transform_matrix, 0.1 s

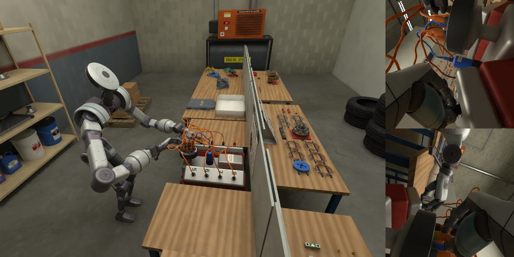R 675 -31 166, 98 11 -18, -6 97 25, 7, tips 19 45 153, 35 71 155, 10 75 156. L 798 178 69, 85 0 -53, -35 76 -55, 8, tips 20 -44 152, 32 -70 153, 7 -74 154. Base. Camera 1005 -1361 1148, -15 84 -52, 99 15 -4
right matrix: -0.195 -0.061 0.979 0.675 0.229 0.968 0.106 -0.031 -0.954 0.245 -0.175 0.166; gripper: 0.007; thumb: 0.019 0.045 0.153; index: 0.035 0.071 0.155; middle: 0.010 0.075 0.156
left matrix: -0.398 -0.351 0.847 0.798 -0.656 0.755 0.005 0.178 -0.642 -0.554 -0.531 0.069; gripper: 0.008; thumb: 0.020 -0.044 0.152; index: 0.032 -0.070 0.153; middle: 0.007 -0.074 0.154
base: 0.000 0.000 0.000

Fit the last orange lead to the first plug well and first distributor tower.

right matrix: -0.199 -0.078 0.977 0.649 0.226 0.966 0.123 -0.032 -0.954 0.245 -0.175 0.174; gripper: 0.020; thumb: 0.022 0.036 0.153; index: 0.035 0.080 0.154; middle: 0.009 0.080 0.154
left matrix: -0.396 -0.351 0.848 0.776 -0.657 0.754 0.006 0.183 -0.642 -0.555 -0.529 0.080; gripper: 0.033; thumb: 0.022 -0.030 0.153; index: 0.034 -0.086 0.155; middle: 0.008 -0.087 0.154
